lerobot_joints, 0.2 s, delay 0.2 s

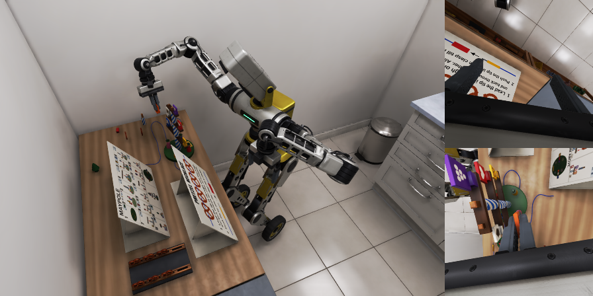R joints -9 126 15 92 -35 86 -75, 392 -357 312, 4 34 -94, 99 -10 1, 5. L joints 133 65 -94 120 125 -111 61, 299 260 314, 0 0 -100, 0 100 0, 110. Torso joints 340. Base. Camera 863 680 1147, -45 -53 -72, -75 66 -1
{"right_j1.pos": -8.9, "right_j2.pos": 125.8, "right_j3.pos": 14.6, "right_j4.pos": 91.6, "right_j5.pos": -35.4, "right_j6.pos": 86.2, "right_j7.pos": -74.7, "right_grip.pos": 5, "left_j1.pos": 133.0, "left_j2.pos": 65.1, "left_j3.pos": -93.5, "left_j4.pos": 120.0, "left_j5.pos": 124.9, "left_j6.pos": -110.5, "left_j7.pos": 61.0, "left_grip.pos": 100, "t1.pos": 340.3, "forward.pos": 0.0, "left.pos": 0.0, "turn_left.pos": 0.0}

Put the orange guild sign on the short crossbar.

{"right_j1.pos": 9.9, "right_j2.pos": 123.2, "right_j3.pos": 8.3, "right_j4.pos": 97.3, "right_j5.pos": -34.9, "right_j6.pos": 96.2, "right_j7.pos": -70.2, "right_grip.pos": 0, "left_j1.pos": 133.0, "left_j2.pos": 65.0, "left_j3.pos": -93.5, "left_j4.pos": 119.9, "left_j5.pos": 124.9, "left_j6.pos": -110.6, "left_j7.pos": 61.0, "left_grip.pos": 100, "t1.pos": 339.8, "forward.pos": 0.0, "left.pos": 0.0, "turn_left.pos": 0.0}
